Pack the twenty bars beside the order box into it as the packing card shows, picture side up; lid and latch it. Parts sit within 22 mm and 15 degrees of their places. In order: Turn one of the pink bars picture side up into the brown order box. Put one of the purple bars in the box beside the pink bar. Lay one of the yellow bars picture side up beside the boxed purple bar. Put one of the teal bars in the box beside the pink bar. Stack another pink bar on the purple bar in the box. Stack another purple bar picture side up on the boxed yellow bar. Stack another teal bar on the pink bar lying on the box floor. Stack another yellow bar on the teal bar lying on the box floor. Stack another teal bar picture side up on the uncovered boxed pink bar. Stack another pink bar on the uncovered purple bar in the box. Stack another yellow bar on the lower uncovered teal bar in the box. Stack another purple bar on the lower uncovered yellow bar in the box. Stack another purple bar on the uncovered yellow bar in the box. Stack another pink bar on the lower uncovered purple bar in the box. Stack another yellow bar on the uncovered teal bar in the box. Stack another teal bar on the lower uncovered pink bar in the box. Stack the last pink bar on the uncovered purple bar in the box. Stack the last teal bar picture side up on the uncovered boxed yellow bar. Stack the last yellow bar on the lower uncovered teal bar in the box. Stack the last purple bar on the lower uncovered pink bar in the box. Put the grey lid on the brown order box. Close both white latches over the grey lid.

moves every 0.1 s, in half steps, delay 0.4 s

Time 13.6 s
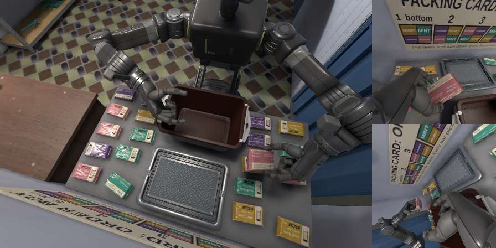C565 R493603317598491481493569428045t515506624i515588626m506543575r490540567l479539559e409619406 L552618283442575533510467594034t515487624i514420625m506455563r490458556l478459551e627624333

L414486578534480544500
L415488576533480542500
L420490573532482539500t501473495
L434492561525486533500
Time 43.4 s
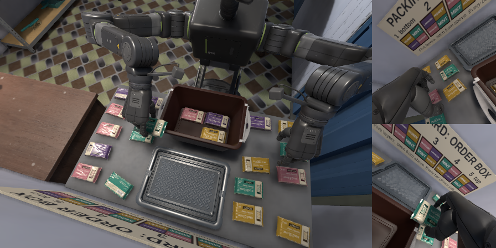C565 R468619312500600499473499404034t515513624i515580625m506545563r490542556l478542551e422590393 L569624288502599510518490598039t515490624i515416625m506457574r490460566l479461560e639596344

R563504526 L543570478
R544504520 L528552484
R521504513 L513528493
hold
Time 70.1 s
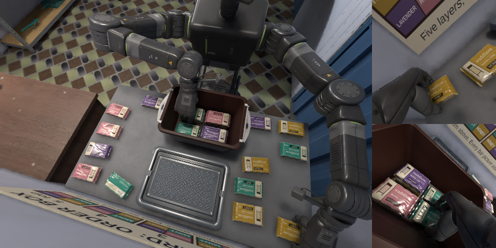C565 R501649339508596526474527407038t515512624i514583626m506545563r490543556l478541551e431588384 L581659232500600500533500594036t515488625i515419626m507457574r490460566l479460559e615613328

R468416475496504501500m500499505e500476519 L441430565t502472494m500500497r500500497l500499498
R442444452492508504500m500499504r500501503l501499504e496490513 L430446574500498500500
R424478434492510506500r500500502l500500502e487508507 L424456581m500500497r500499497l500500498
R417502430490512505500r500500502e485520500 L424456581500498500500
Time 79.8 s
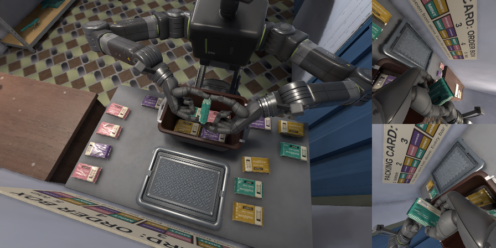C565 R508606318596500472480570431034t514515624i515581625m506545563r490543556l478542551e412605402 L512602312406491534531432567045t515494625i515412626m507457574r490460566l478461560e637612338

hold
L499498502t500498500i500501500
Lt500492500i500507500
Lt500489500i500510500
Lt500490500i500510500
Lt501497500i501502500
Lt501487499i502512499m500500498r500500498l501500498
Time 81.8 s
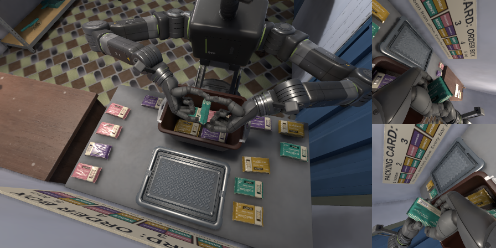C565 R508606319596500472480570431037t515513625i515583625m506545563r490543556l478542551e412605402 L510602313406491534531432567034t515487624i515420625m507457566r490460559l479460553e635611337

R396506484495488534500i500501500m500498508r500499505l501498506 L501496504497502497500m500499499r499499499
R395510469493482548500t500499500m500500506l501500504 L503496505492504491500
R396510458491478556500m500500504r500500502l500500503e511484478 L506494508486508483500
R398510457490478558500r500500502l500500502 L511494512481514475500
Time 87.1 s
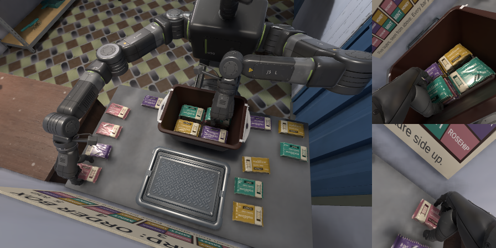C565 R397659282500600498475498403046t515505625i514588625m506543574r490540566l478539560e425615381 L524647333508598518526481595035t514487624i515420625m507455562r490458556l478458551e605587332

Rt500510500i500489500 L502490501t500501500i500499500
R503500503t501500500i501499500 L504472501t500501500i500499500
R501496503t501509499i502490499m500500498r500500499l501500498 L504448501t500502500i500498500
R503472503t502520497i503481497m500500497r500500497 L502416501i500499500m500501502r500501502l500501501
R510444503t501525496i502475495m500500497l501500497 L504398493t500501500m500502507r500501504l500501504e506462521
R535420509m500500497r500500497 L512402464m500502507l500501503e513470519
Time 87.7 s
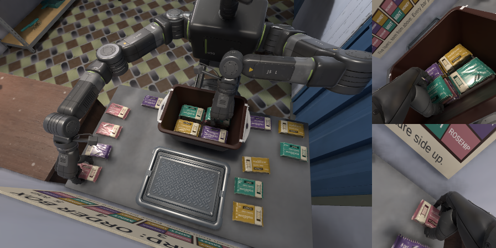C565 R397659282500600498475498403036t514511625i514581626m506543574r490540566l478539560e425616381 L524646333508598518526481595038t515489625i515418625m507455562r490458556l478458551e605587333

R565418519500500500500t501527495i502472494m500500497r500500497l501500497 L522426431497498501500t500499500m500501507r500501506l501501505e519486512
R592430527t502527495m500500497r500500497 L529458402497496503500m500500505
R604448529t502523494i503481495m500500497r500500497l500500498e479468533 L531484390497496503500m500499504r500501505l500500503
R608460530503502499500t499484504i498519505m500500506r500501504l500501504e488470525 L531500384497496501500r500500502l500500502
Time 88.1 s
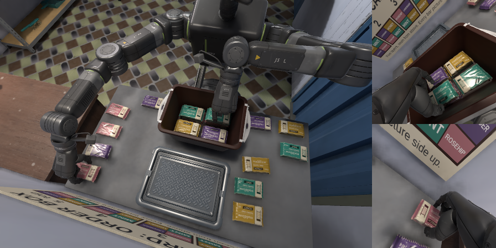C565 R397657282500600498475498403034t515513624i516580625m506543572r490540564l479539558e425613381 L524634332508598517526481595040t515491625i515417625m507456564r490458557l478459551e607581336

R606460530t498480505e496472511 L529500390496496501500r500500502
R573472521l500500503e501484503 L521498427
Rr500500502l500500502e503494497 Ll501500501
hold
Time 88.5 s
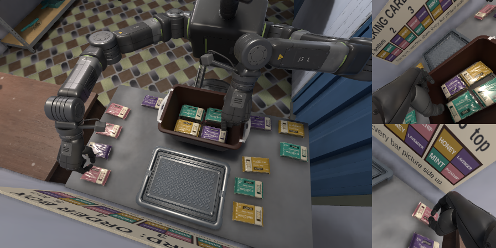C565 R413641286499600498475498403000t517539620i518552620m506543568r490540560l479539554e420606388 L529621314506598516525483595039t515490625i515417625m507457573r490460564l478460557e611581337

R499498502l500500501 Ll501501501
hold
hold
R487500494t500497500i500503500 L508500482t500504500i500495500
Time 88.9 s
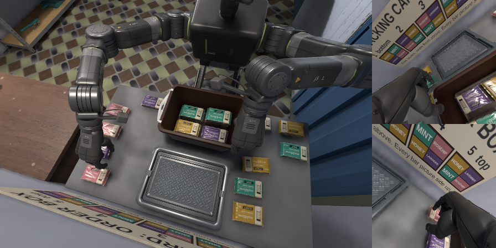C565 R428636290500600499474499403024t515520625i515574626m506543574r490541565l479539559e419602391 L533621299505599515523484596039t515490625i515417625m507456574r490460566l478460559e612584335

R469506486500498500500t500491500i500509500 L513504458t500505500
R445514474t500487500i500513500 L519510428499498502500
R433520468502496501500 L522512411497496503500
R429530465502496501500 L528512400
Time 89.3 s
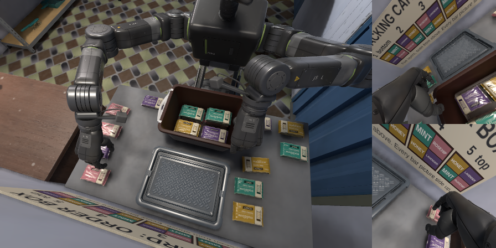C565 R428636290500600499474499403025t515519625i515574626m506543574r490540566l479539560e419602391 L533621299505599515523484596039t515490625i515417625m507456574r490460566l479461560e612584335

R434536469 L528514398497496501500e479520487
R448536477499498502500 L528522400497496501500e473520485
R466530487 L527530402
R485516495 L525544407496498501500
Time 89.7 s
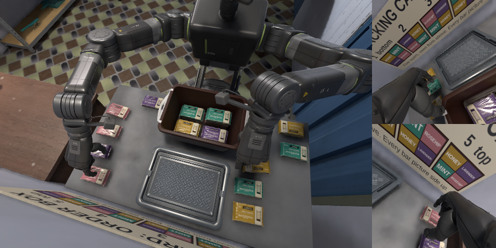C565 R418639285500600500476500403043t515508625i515587626m506543574r490540566l479539560e422605386 L536623286504599514522485596046t515495625i515412626m507456574r490460566l479461560e611588333

R498502499 L523552415495498503500
L522566425
L519572435
L513564452e464536488
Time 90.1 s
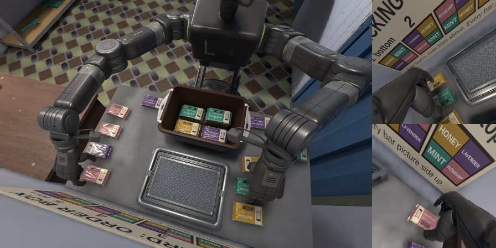C565 R407646280500600500478500403045t515506625i515588626m506543574r490540566l479539560e427610379 L541627267503599514520486597046t515495625i515412625m507456574r490460566l479461560e606593330

L508550469
L504526487
R503500505
hold
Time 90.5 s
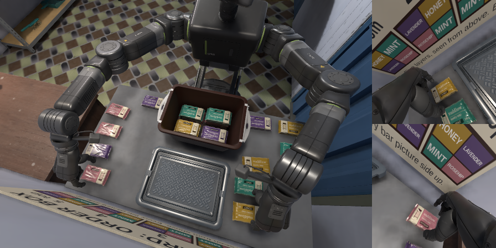C565 R406647279500600500478500403045t515506625i515588626m506543574r490540566l479539560e428610379 L546641249502599513519487597046t515495625i515412625m507456574r490460566l479461560e600601327

hold
hold
hold
L501498503
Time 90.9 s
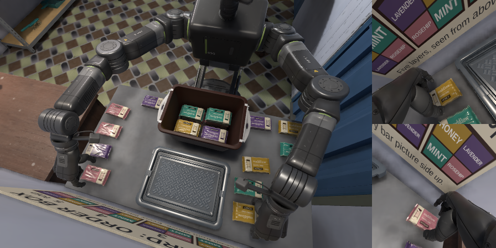C565 R406647279500600500478500403045t515506625i515588626m506543574r490540566l479539560e428609379 L547648244502599512519488597046t515495625i515412625m507456574r490460566l479461560e597605326

hold
L501498504
L501498504
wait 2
R503510503500504500500
R503524503500506500500
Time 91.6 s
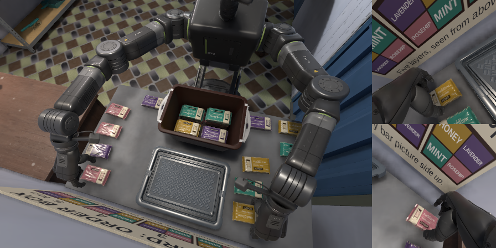C565 R406647279500600500478500403045t515506625i515588626m506543574r490540566l479539560e428609379 L546648244502599512519488597046t515495625i515412625m507456574r490460566l479461560e597605326

R503538505
R501540504500502500500
R501536504
R503526503
R503512503
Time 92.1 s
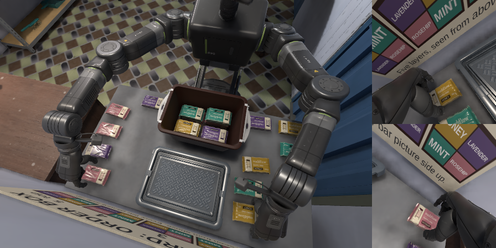C565 R406651279500600500475500403045t515506625i515588626m506543574r490540566l479539560e428610379 L546648244502599512519488597046t515495625i515412625m507456574r490460566l479461560e597605326

hold
hold
hold
R501500503t500505500i500496500
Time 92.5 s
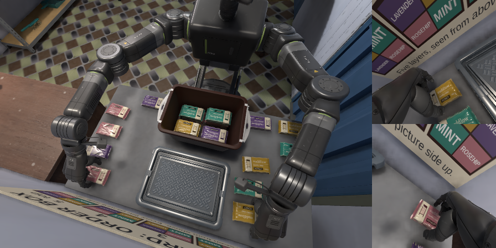C565 R406657279500600500475500403045t515506625i515588626m506543574r490540566l479539560e426614380 L546648244502599512519488597046t515495625i515412625m507456574r490460566l479461560e597605326

Rt500511500i500490500
R503500503t500511500i500489500
R503498503t500499500i500500499
R503500503t501507499i501492499m500500498r500500499l500500499
R501496503t502518498i502482498m500500497r500500497l500500497
R503474503t502525496i502476497m500500497l501500497
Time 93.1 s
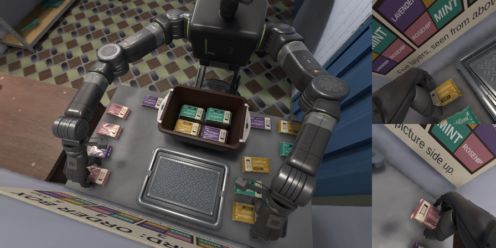C565 R406659279500600500475500403038t515511625i515583626m506543574r490540566l479539560e426615380 L546648244502599512519488597046t515495625i515412625m507456574r490460566l479461560e597605326

R507446504i502477496m500500497r500500497
R528424511t502528494i502473494m500500497r500500497l501501498e499460508
R555418519m500500497l500500498
R579430527500502500500m500500497r500500497l500500498
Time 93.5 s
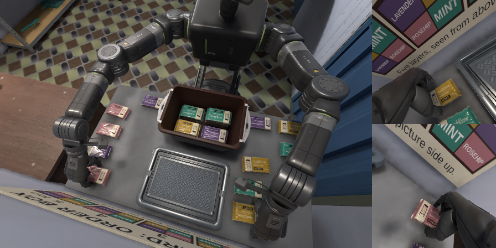C565 R406659279500600500475500403035t515513624i515581625m506543573r490540565l479539559e426615380 L546648244502599512519488597046t515495625i515412625m507456574r490460566l479461560e597605326

R593446530m500500497l500500498
R601456532m500500497r500501497l500501498
R601456532e498470512
R601456532m500501498l500501498e505470506
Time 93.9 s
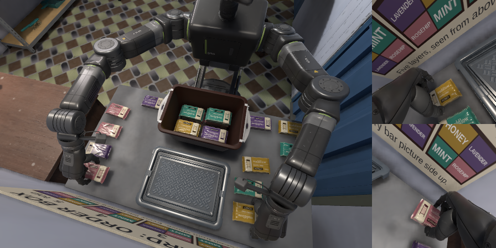C565 R410649280500600500475500403034t515514624i515580625m506543569r490540561l479540556e425608382 L546648244502599512519488597046t515495625i515412625m507456574r490460566l479461560e597605326

R605456533t501527495m500501498r499501499e511468499
R605454531500500500500
R601456532
R601456532t501527494m500501499r500501499l500501499
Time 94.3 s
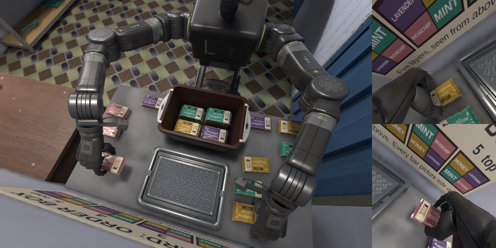C565 R430637286500600500474500403033t515514624i514580625m506543565r490541558l479541553e422602387 L546648244502599512519488597046t515495625i515412625m507456574r490460566l479461560e597605326

R601456532
R604454531e538460480
R602456530
R603456533500502500500
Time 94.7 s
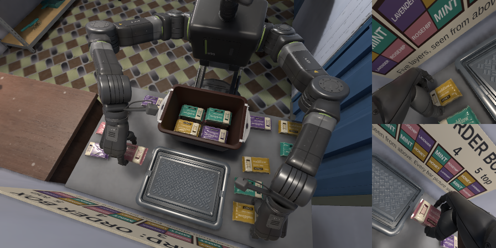C565 R451629293499600499474499404034t515513625i514580625m506544563r490542557l478541552e424596388 L547648244502599512519488597046t515495625i515412625m507456574r490460566l479461560e597605326

R602460535
R603466533
R605476533e554470475
R607488534e558472475
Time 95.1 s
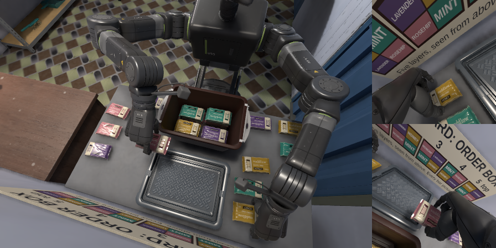C565 R472620299499600500474499404035t514514624i514580625m506545562r490542556l478542551e430588385 L547648244502599512519488597046t515495625i515412625m507456574r490460566l479461560e597605326

R607498534e560476475
R605512533e562486471
R599518532e561488473
R579520527501500498500
